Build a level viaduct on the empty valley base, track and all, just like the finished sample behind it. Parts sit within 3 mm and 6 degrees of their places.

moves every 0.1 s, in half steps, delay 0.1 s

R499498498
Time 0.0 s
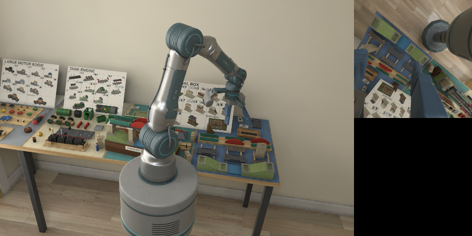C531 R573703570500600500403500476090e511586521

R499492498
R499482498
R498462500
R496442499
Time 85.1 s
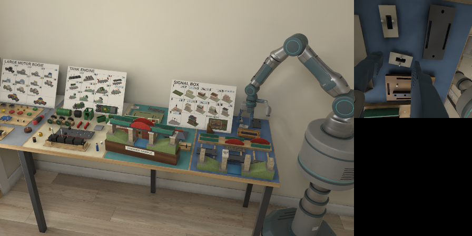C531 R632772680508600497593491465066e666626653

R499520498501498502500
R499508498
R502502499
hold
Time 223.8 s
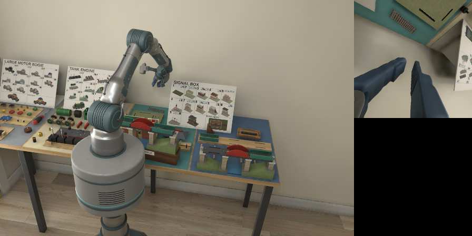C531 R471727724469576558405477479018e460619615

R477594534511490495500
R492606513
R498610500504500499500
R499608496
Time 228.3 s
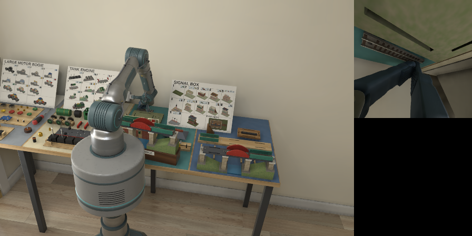C531 R446774728467572561406482471000e453649637

R446506489
R448508491
R458508492
R469508492
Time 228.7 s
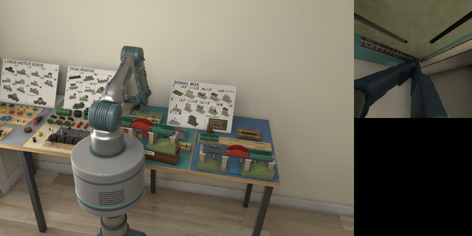C531 R436774728467572561406482471000e447647637

R481508495
R487508494
hold
hold
R489508491
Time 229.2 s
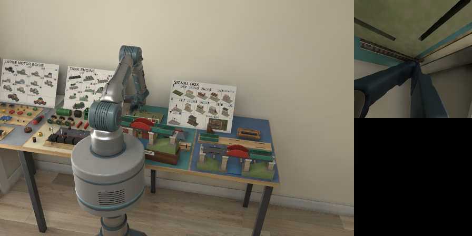C531 R434774727467572561406482471000e445647638

R486508488
R484508484
R484508484
R486508486
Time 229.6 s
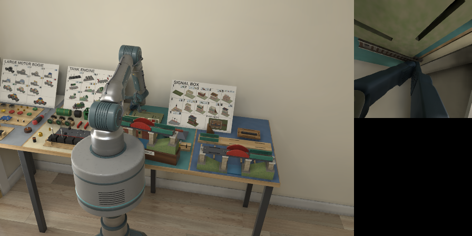C531 R433774727467572561406482471000e444646637

hold
hold
hold
R497496492
R497486492498498498510
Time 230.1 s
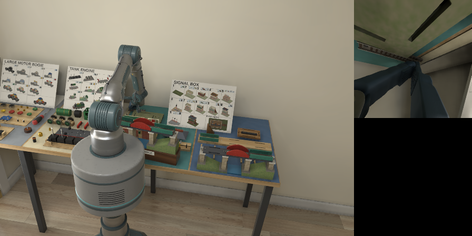C531 R431774726467572561406481471000e444646637

R497478494495488497507
R497476494495478495510
R498484494493466493500
R496494492494458492508
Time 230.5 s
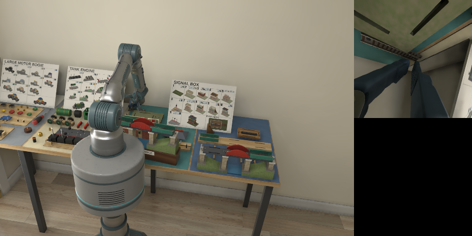C531 R431771725464574556408483464007e444643636

R497498490495454493500
R496496489495454497506
R497496491496454499500
R496498490497452501506
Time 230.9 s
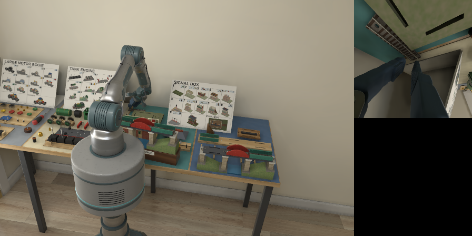C531 R430770723452578540424485437021e448647637

R495496488498452504500
R496494488501454505506
R497494490503454507500
R498496490504454511506
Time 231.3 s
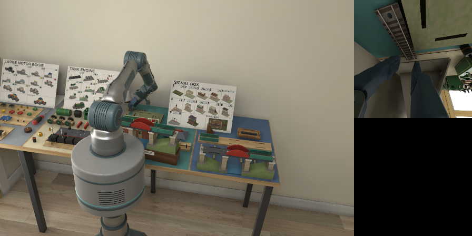C531 R430770721440577520450483415033e451656640

R496496490504456513500
R495496491505460514500
R494498492506474511500
R494502495502488506500
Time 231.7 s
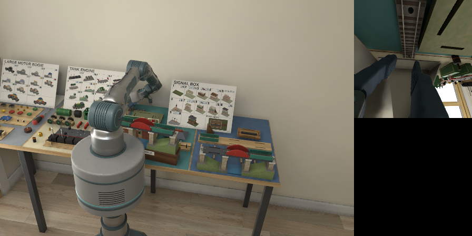C531 R430769720430572501482483403039e454671642

R493500497502496503500
R493502497501496502500
R495502496501498502500
R496500498
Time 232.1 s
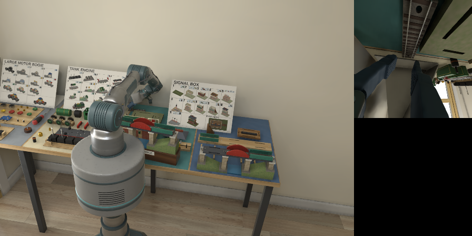C531 R429770719428570497489484402039e454675643

hold
hold
hold
R498502494
R499508491
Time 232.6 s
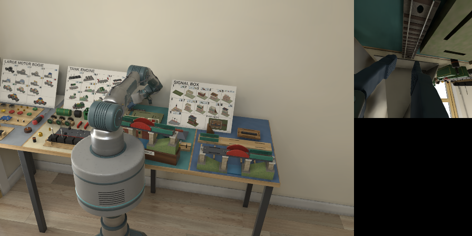C531 R429771719428569497489484402039e454676643

R500512493
R501512494
R500508496
R498504497
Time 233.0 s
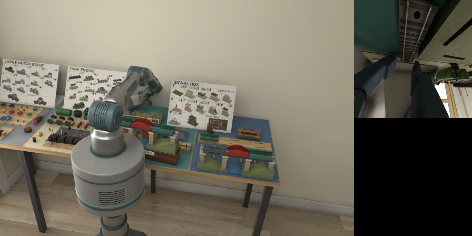C531 R429774719428569497489484402039e454677643

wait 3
R495502496
R493504497
R489506497
R485506498498498501503
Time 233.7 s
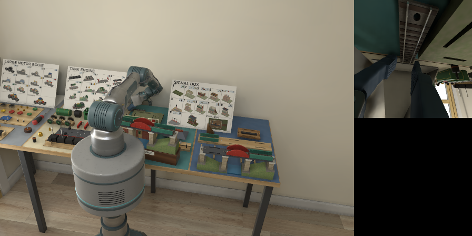C531 R429774719428569498489485402038e454678643

R484506496498498501503
hold
hold
R492504493
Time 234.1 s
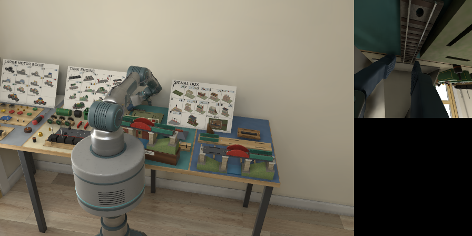C531 R428774719428570498488486402040e453677643

hold
hold
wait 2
R493506492497498502497
R495506491497498502494
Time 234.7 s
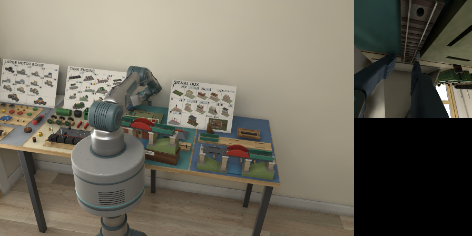C531 R428774719428570498488486402040e453677643

hold
hold
R496506489
R494508490
R495510491
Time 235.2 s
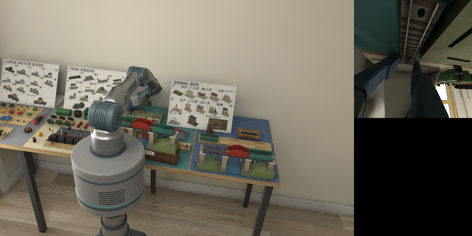C531 R428774719428569498489486402035e453678643

hold
hold
R494510490495500499496
hold
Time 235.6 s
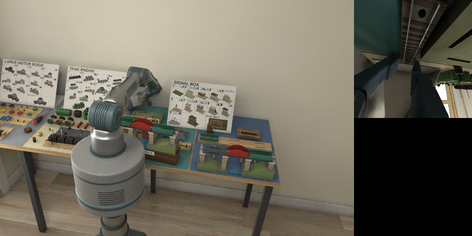C531 R428774720428569498489486402034e454678643

R496512489496498500493
R496512489494498501500
R496510489
hold
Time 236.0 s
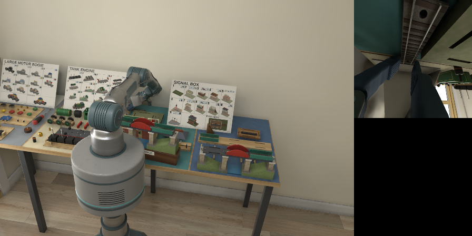C531 R428775720428569498489486402030e453678643

R496510489496500500497
hold
hold
R497508490
R496504493
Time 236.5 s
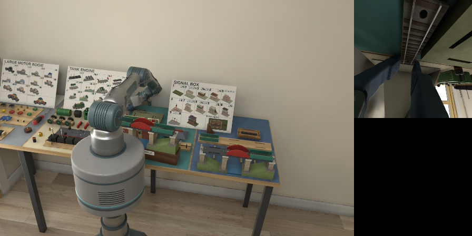C531 R428775720428569498489486402030e453678643

R497500495
R497496495
R498488497
R498482497
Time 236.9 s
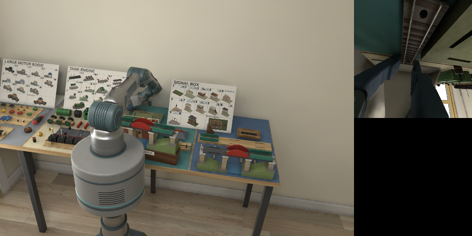C531 R428775720428569497489485402030e453679643

R499476498
R499476498
R499480498
R499486498
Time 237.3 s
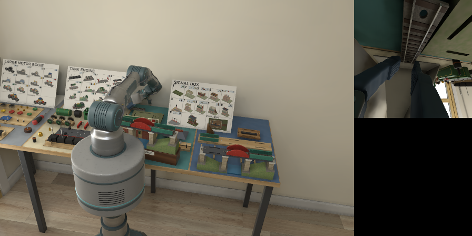C531 R428771720428569497489484402030e453676643

hold
R498494497
hold
hold
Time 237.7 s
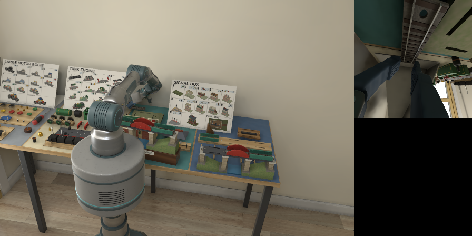C531 R428770720428569497489484402030e453675643

hold
R498498489
R496496479
R495496465
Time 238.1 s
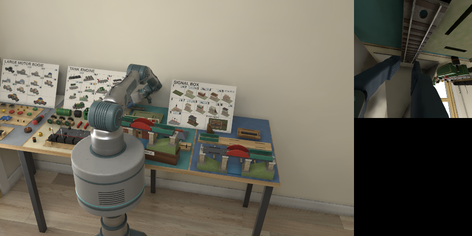C531 R427770719428569497489484402030e453674643

R494496457
R495496454
R495496454
R494498457
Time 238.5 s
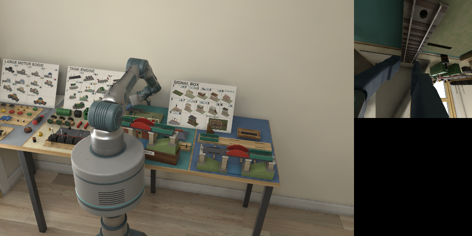C531 R426769711428569497489485402030e454665641

R494498457
R495496465
R498496478
R499498487
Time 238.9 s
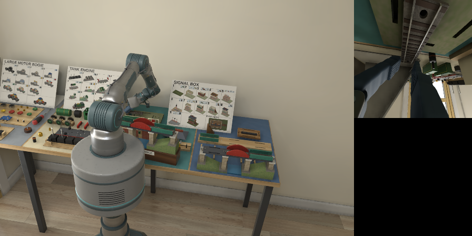C531 R425769703428569497489485402030e454658639

R497498492
R499496494
hold
hold
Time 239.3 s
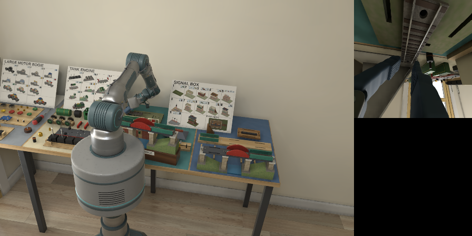C531 R425770702428569497489484402030e454657639

hold
R498504497
R498508497
R499506498
R499502498500500500509
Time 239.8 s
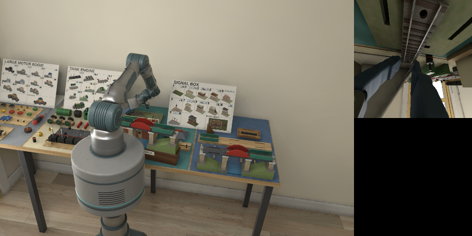C531 R425771702428569497489484402030e454658639

hold
R498498497
hold
hold
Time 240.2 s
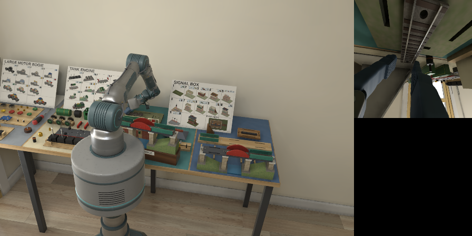C531 R425771702428569497489484402039e454658640

hold
R498494494500500496500
R499492491499500491500
R502490492500498481500
R505494492500496472500
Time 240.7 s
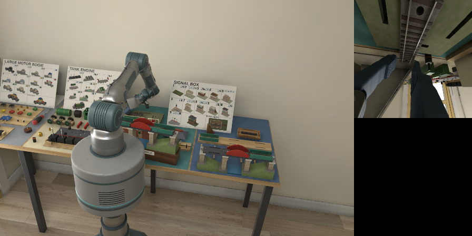C531 R425771701431572496488484402039e453656639

R504494495500494466500
R505494496499494465500
R505492496498494464500
R506494494500496464500
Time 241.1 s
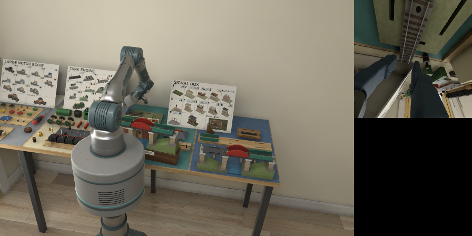C531 R427770700450586494488486402039e447648638

R507492496499496465500
R507492494498494465500
R507494494497494464500
R507492494498494466500
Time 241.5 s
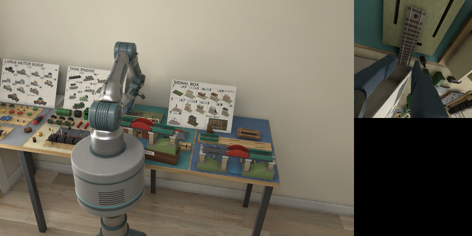C531 R428769699474596491489488401039e439642636

R505492497498496474500
R504494497501498484500
R502496498500498490500
R499496496499498494500
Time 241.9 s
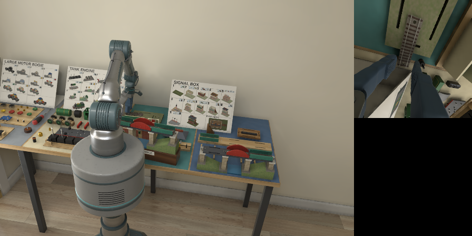C531 R430768699490599490489489401039e432639636

R499498496499500496500
R499498496
hold
hold
hold
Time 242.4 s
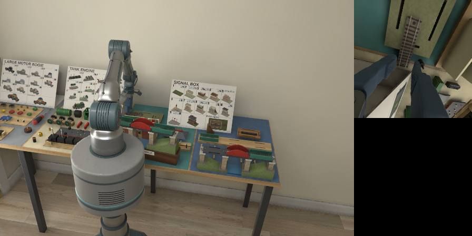C531 R430768699493599490489489401039e431639635

R498502498
R498510500
R498520500500502500500
R500526502
R500520502
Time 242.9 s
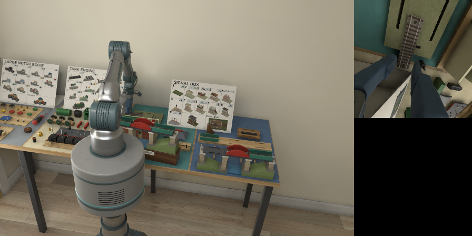C531 R430771699492599490488489401039e431641636

R500510502
R498504498
R498502498
hold
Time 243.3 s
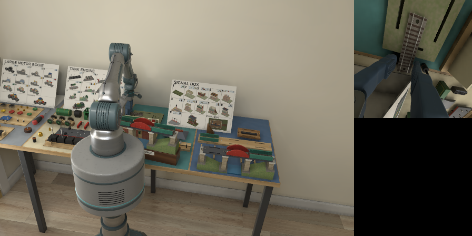C531 R430774700492599490488489401039e431644638

R500498498
hold
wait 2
R500498498500500498461
hold
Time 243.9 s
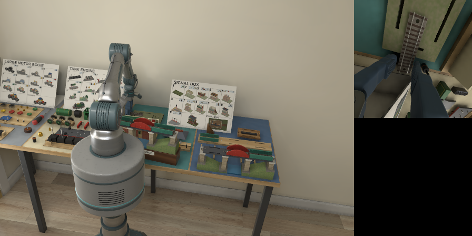C531 R430775700493599490488489401039e431644638

hold
hold
hold
hold
R497488496
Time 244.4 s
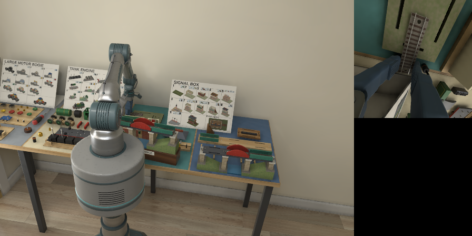C531 R430775700493599489488489401030e431644638

R497476496
R500454498
R500434498
R500410498
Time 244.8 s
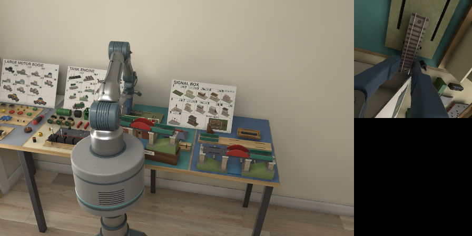C531 R430768700493599490488489401030e431641637

R500396498
R501388496
R504388491
R518396478
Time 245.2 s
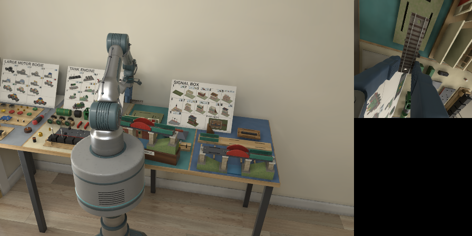C531 R430747700493599490488489401030e431629629

R535408461
R554436441
R567462426
R574488419498502500500
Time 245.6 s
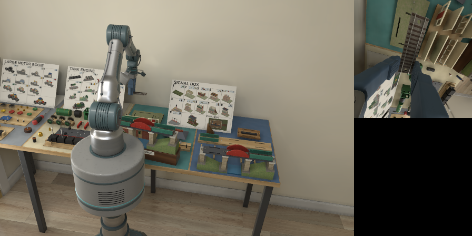C531 R439730690493599490488489401030e434615619

R576500418
R578506418
R577506417
R577504415
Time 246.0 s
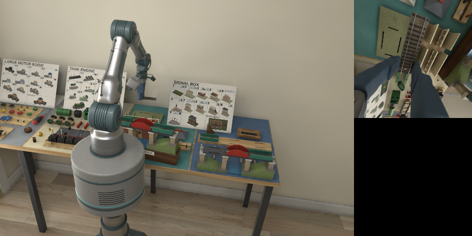C531 R455731673492599490487489401030e442607609

R575504418
R575506418
R575506418
R577504417
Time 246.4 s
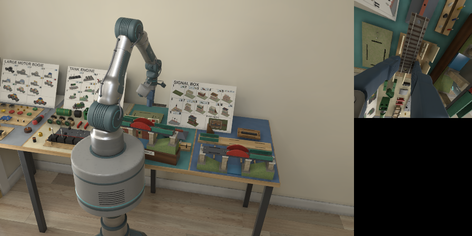C531 R472732656492599490487489401030e450602600

R577504417498502498500
R575506418
R575506417
R577506418
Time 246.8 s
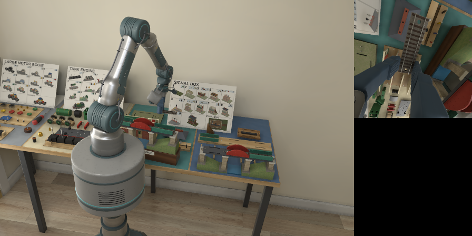C531 R488734639492599490486489402030e457600592

R579506418
R577506418
R577504418
R577504418500502498500
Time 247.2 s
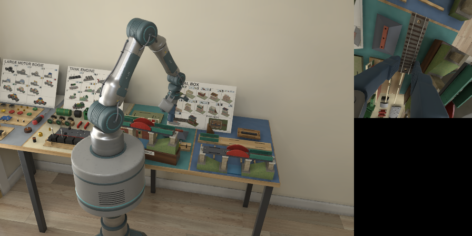C531 R504736621492599490486489402030e466599585

R577506418
R578506418
R578506417498500498500
R578506417
